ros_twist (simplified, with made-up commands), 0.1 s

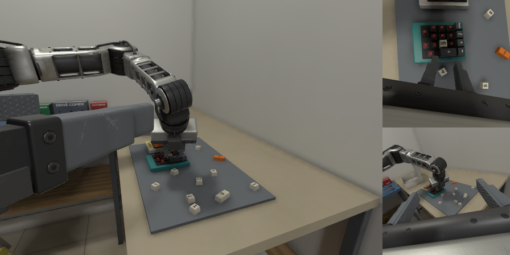R 374 -127 266, 44 89 -7, 90 -45 0, 110. L 458 240 69, 0 55 -83, 100 0 0, 30. Camera 449 -286 299, 10 95 -28, 99 -10 2

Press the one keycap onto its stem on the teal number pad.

right_twist: {linear: {x: 0.000, y: 0.000, z: 0.000}, angular: {x: 0.00, y: 0.00, z: 0.00}}
right_gripper: {position: 0.110}
left_twist: {linear: {x: 0.065, y: -0.266, z: -0.005}, angular: {x: 0.05, y: -0.01, z: -1.35}}
left_gripper: {position: 0.030}
